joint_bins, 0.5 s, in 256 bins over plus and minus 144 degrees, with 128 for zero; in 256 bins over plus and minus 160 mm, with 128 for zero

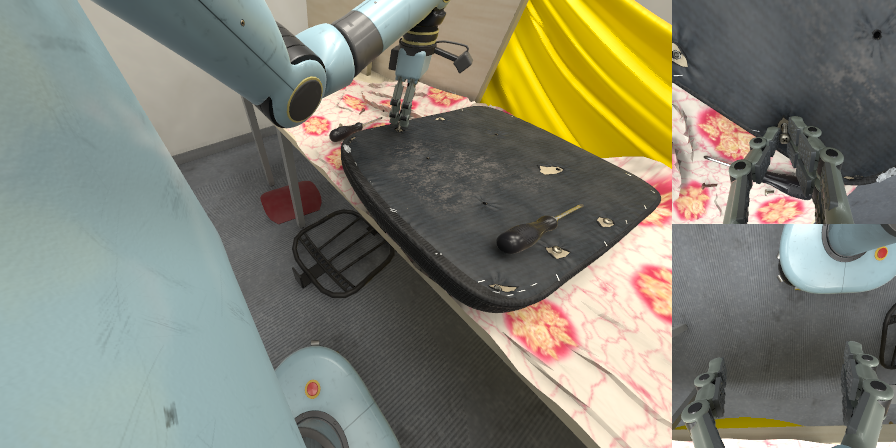R joints -24 0 133 0 -106 0, 217 -241 743, 0 0 -100, 0 100 0, 104. L joints 37 23 72 19 -107 108, 546 424 835, 1 0 -100, -91 -42 -1, 9. Torso joints 434. Camera 116 63 1104, 34 52 -78, 83 -55 0

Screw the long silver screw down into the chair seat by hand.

128 128 128 128 128 128 255 128 128 128 128 128 71 20 128
